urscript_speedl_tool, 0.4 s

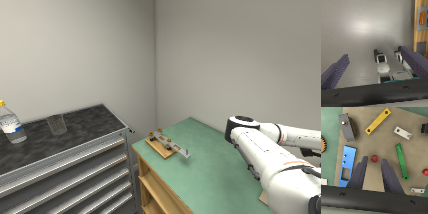R 547 513 288, 0 100 0, 70 0 72, 34. L -343 241 64, 0 100 0, 77 0 64, 128. Base. Head -40 25. Camera 560, 0 42 91, 100 0 0

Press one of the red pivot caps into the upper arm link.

speedl(in_tool([0.001, 0.001, 0.023, 0.00, 0.00, 0.00]), a=5) # right
rq_move(188) # right
speedl(in_tool([0.000, 0.000, 0.000, 0.00, 0.00, 0.00]), a=5) # left
rq_move(0) # left
set_base([0.000, 0.000, 0.000])
set_head([0.00, 0.00])
